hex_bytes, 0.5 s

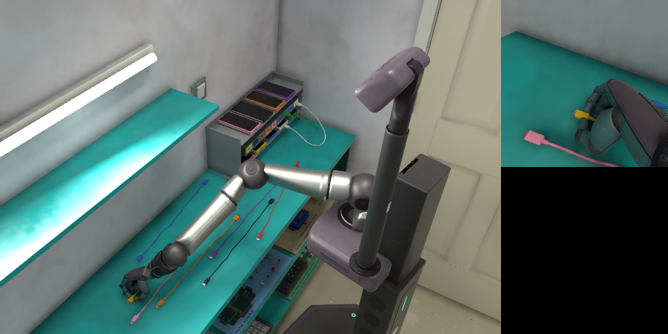R -367 1368 964, -22 90 -38, -87 0 48, 3, tips 18 33 107, 18 58 108, 6 44 65, -10 42 58, -21 41 53. Base. Camera 2165, 1 64 77, 100 -1 0

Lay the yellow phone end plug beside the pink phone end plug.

800800800800800800CA47F476D8097EB8917F58007FC85F8017F18408047ED835800800800
